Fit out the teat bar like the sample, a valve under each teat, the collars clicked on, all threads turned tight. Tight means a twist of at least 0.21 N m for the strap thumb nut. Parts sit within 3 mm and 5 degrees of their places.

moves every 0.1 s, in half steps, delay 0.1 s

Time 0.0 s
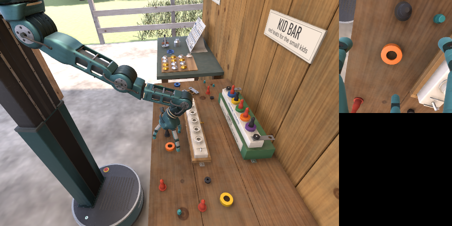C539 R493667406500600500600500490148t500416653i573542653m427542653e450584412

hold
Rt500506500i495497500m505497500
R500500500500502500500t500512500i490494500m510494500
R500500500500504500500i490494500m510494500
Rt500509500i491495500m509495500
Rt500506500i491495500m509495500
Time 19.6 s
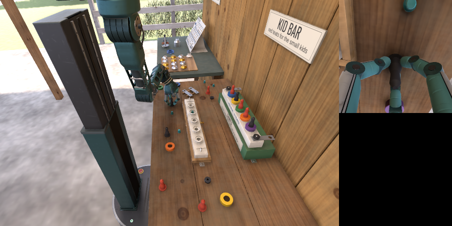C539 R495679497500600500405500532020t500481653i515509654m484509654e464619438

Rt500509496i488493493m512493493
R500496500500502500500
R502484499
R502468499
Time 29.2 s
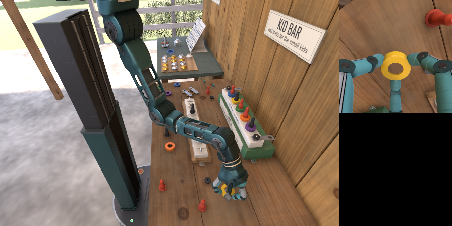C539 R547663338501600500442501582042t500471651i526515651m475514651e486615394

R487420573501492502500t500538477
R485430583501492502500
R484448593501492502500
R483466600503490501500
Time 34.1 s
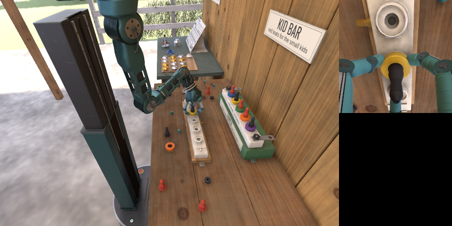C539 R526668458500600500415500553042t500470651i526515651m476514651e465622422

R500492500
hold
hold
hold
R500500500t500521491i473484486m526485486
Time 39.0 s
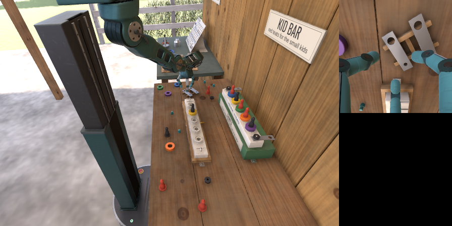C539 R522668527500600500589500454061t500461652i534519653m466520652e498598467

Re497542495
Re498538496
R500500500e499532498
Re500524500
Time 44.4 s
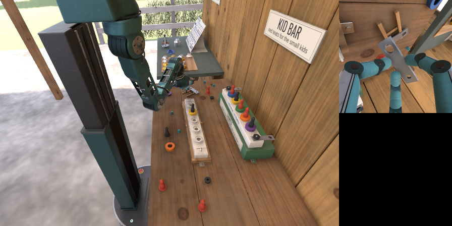C539 R525656512541568561502433574024t500483651i523513652m485509651e472632438

R513498480436434469500
R514498479430432476500
R513498480435428481500
R513498480442424486500
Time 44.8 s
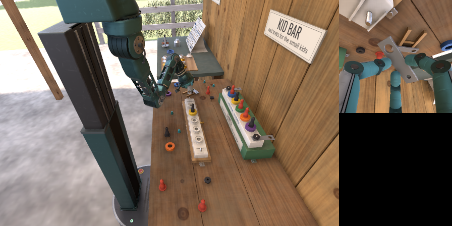C539 R528656507531585542448477583024t500483651i523513652m485509651e474630444

R512498479449420487500
R513498476454416492500
R513498476458416496500
R512498479463414498500
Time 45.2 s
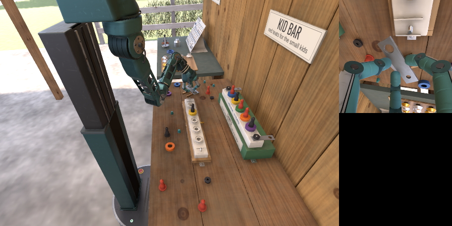C539 R530656502517596522408507539024t500483651i523513652m485509651e475630444

R512500479470412502500
R511502481475416503500
R508504485479422503500
R505514488484436504500
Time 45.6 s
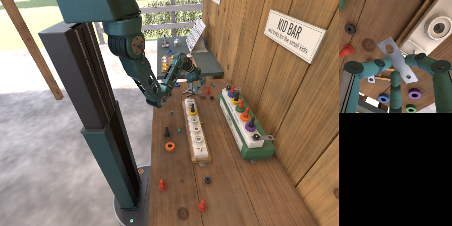C539 R532656498506600508404508474024t500483651i523513652m485509651e478630441

R504528494491456504500
R502532499494474505500
R500526500496490504500
R500516500497498504500
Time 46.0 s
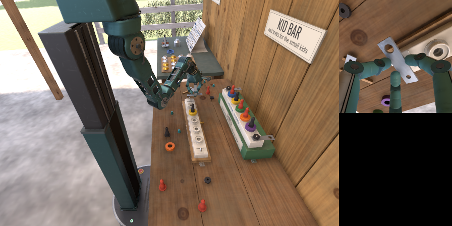C539 R533662497501600501416502446024t500483651i523513652m485509651e479630440

hold
hold
hold
R500492500
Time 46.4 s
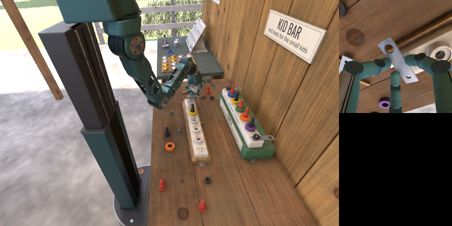C539 R533663496500600501416500446024t500483651i523513652m485509651e479630440

R500482500
R500472500
R499464498498500501500
R500458500
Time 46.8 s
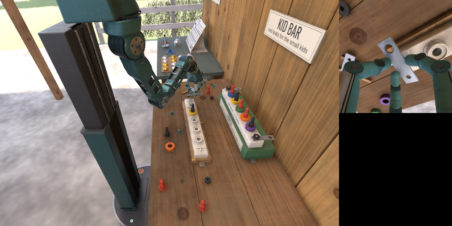C539 R533658496500600500416500446024t500483651i523513652m485509651e480629441

R501458502500502500500
R498474510500510500500
R495492525500524500500
R489500550498544501500
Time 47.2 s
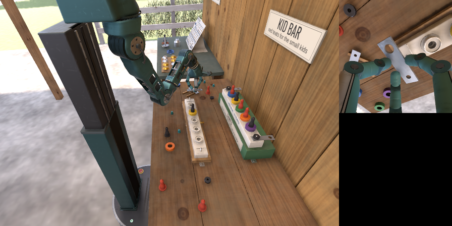C539 R532652499500600501411500454024t500483651i523513652m485509651e482627446

R485504570498562501500
R484514584499576498500
R483528591499582498500
R483540582500576500500
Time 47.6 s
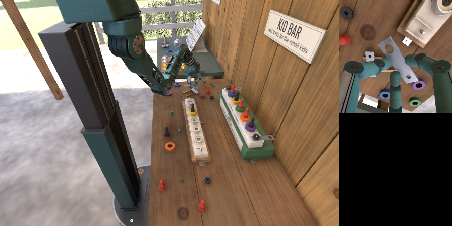C539 R529655516500600499400500507024t500483651i523513652m485509651e483618462

R487550569502564499500
R491546549502548499500
R492532533500534500500
R495530518500518500500t500503498
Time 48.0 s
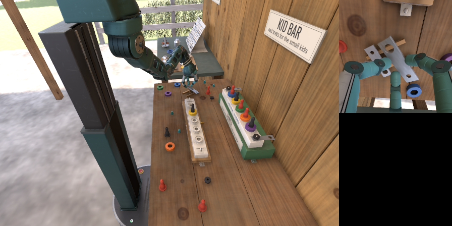C539 R526665528500600499410500544024t500483651i523513652m485508651e485606476

R498536505502506499500
R499534498
R499526498
R500522500
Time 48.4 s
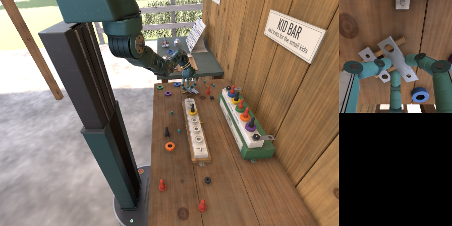C539 R526672529500600500411500546024t500483650i523513652m485508651e485604477

R500520500
R500516500
R500514500
R500514500
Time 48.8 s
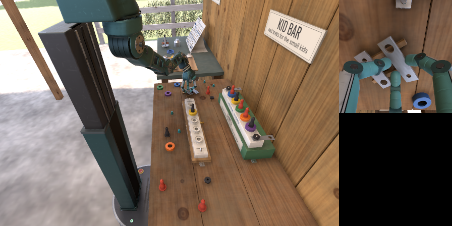C539 R526676529500600500411500546024t500483650i523513652m485508651e485603478

R500514500
R499510498
hold
hold
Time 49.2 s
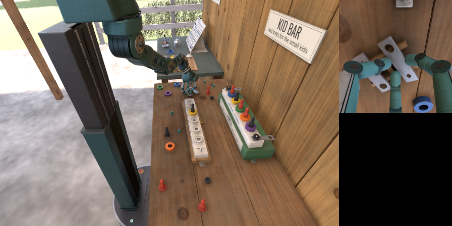C539 R526678529500600500411500546024t500483650i523513652m485508651e486602479

R500502500500498500500t500502499i488493495m505497497
Rt500495501i495497498m498501500
Rt500485502i504502500m488507502
R500502500498502501500t500480502i509505500m482510502
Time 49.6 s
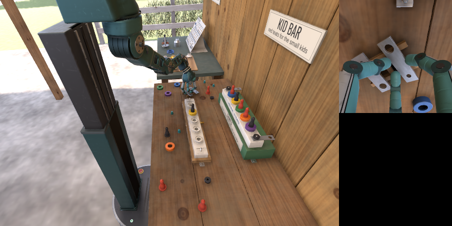C539 R526678529500600500411500545029t500478651i523513652m483510651e485603478

R500500500500500500500t500482501i511506500m482510501
R500498500500498500500t500490500m490506500
Rt500497500i504502500
R500498500500502500500
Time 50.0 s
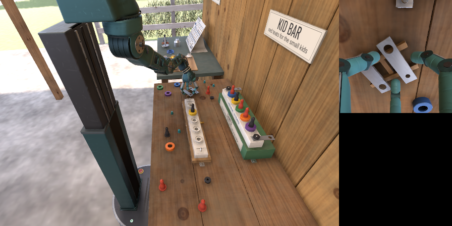C539 R526678529500600500411500545060t500461652i533519652m467519652e486602479

R502490499
R501480502
R500468500
R499460498
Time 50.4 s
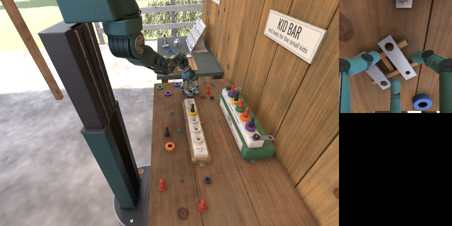C539 R526674529500600500411500546060t500462652i533519652m467519652e485604478

R499462498
R499472498
R500486500
hold
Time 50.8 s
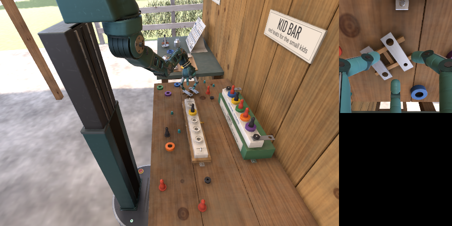C539 R526668529500600500411500546060t500462652i533519652m467519652e485605477

hold
hold
R496494497500476500500i499500500
R491490495500448500500t500511497i486492496m513492496
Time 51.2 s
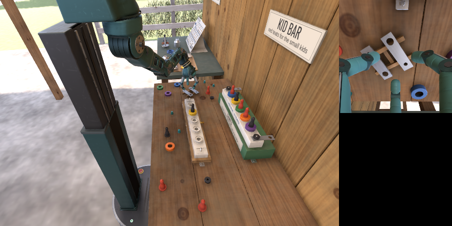C539 R526667529500600500408500540060t500462652i533519652m467519652e484607475

R487494491500426500500t500502500i498499500m501499500
R484498490501410502500t500509498i489493497m511494497
R486500489500404500500t500497502i504503502m496502502
R489502492500408500500
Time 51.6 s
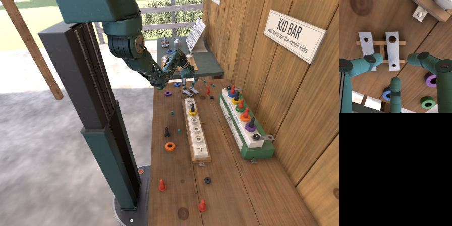C539 R523666527500600500403500477043t500469651i525514650m475515650e480619464

R493506495500434500500
R496510497502464499500
R500508500
R500504500500498500500
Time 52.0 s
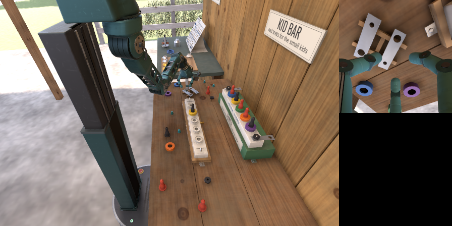C539 R522668527500600500416500446053t500465653i530517652m470517652e479622458

hold
hold
R504518498500496500500
R504536498500494500500
R504538498500494500500
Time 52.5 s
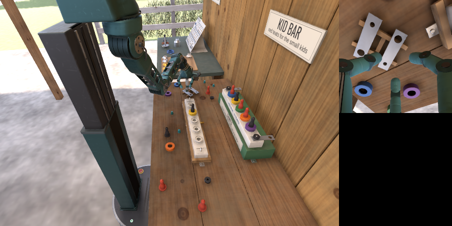C539 R522671527500600500417500445053t500465653i530517652m470517652e479622458

R502532499500494500500
R500526500
R497520499
R495510498500502500500
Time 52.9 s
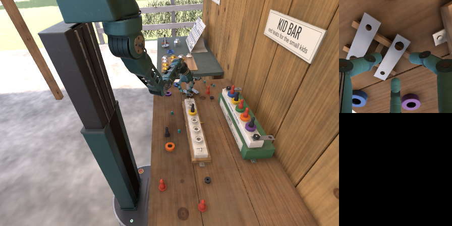C539 R522677526500600500418500442053t500465653i530517652m470517652e479623457

R493504495500506500500
R492504493500508500500
R490508494
R488508493500502500500
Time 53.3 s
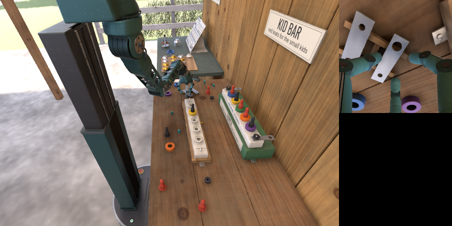C539 R521679525500600500416500446053t500465653i530517652m470517652e478624456

R487504491
hold
R497498499
hold
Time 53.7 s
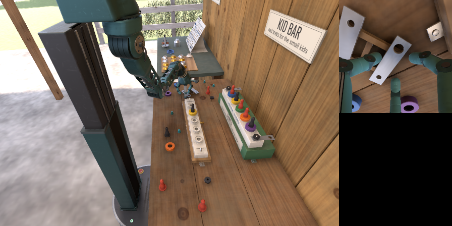C539 R519680524500600500416500446053t500465653i530517652m470517652e477625455

R500500500
Rt500503500i498499500m502499500
Rt500506500i496498500m504498500
hold
Rt500506500i496498500m504498500
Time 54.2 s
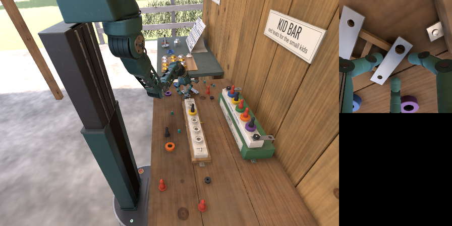C539 R519680524500600500416500446046t500469653i527516652m473516652e476625455

Rt500506500i496498500m504498500
Rt500506500i496498500m504498500
Rt500501499i496498500m504498500
Ri495497500m501499500
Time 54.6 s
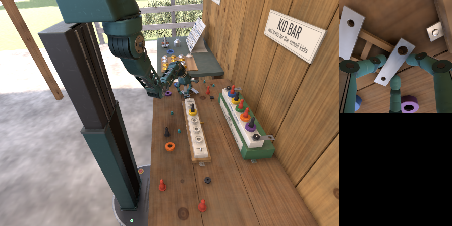C539 R519680524500600500416500446038t500474653i524514653m476514652e476625455

Rt500499499m499500500
Ri495497500
Rt500504499i497498499m504498499
Rt500508498i494496497m509495497
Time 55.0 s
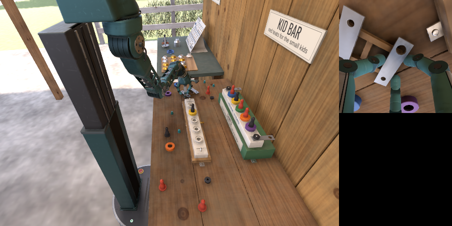C539 R519680524500600500416500446036t500472652i520512653m476514652e476625455

R500498500t500511496i491495495m512493495
R500488500504500498500m509494496
R500474500507502496500t500511496i492495496m507496497
R499452498509512496500t500510497i494495497m505496499
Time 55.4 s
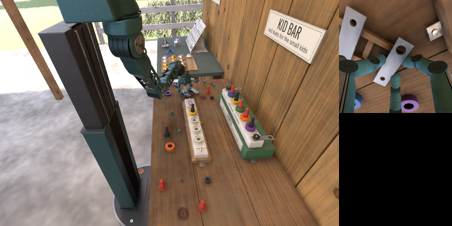C539 R519677524502600502416503447030t500473652i518510651m481511651e476626453

R500434496513526496500i494495497m504496498
R501424493516546496500i494495497m504496498
R503424487517564498500t500511496i495494497m504496498
R505438484521578501500i495494497m504495498
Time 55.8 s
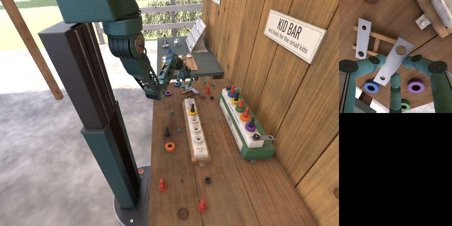C539 R519661523507599513403510478030t500473653i518510651m481511651e474626453

R506458481526586503500i496494498m504495498
R509478478532588506500i496493498m503495498
R508494476537586506500i496493498m503494498
R507500474540584509500i496493497m503494498
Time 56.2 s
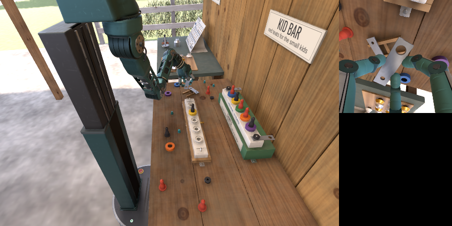C539 R521655519517594529410503543030t500473653i518510651m481511651e473627452

R507502474542582513500i497492497m503494498
R510500475548582516500i497492497m503494498
R508502476555578517500i497492498m502494499
R508502476559574520500i498492498m502494499
